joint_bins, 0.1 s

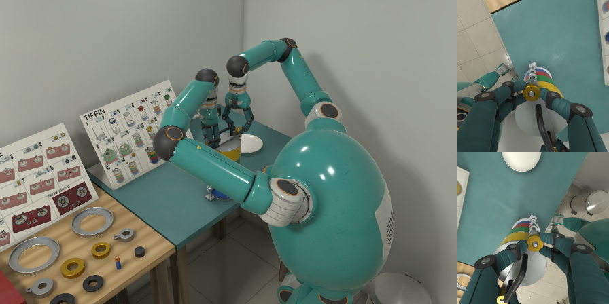R joints 128 72 -73 123 123 -95 -108, 342 -146 1105, -1 -1 -100, -99 -16 1, 16, tips 0 -15 144, 12 19 146, -12 17 146. L joints 127 41 -70 98 -65 98 46, 391 -17 1102, -1 0 -100, 74 -67 -1, 18, tips 0 18 145, 12 -18 147, -12 -16 146. Torso joints 439. Base. Camera -192 1120 1945, 34 -75 -57, -91 -41 0

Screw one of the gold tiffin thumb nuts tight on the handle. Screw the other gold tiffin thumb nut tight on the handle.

128 128 128 128 128 128 128 3 128 128 128 128 128 128 128 128 128 128 129 128 129 128 127 130 41 128 129 128 128 127 128 128 127 128 128 128 128 128
